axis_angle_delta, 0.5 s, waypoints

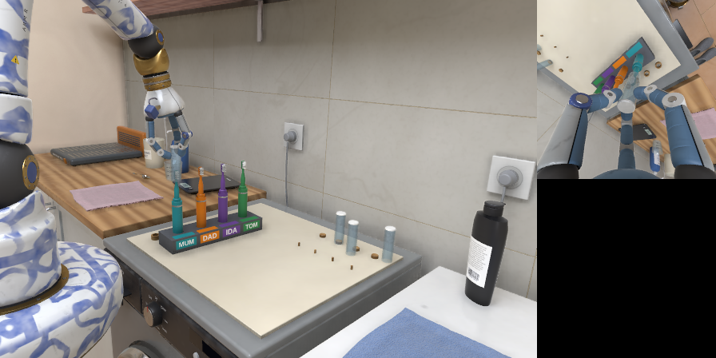R 455 198 249, 22 -5 -97, -25 96 -11, 19, tips 0 -15 145, 17 10 145, -15 9 145. Base. Camera -27 -634 441, 66 70 -26, 73 -68 3

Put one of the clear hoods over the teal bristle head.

position: 0.0 0.1 -4.5; gripper: 0.4; thumb: 0.0 1.9 -1.0; index: -2.7 -1.5 -1.9; middle: 2.7 -1.4 -1.8
base: 0.0 0.0 0.0
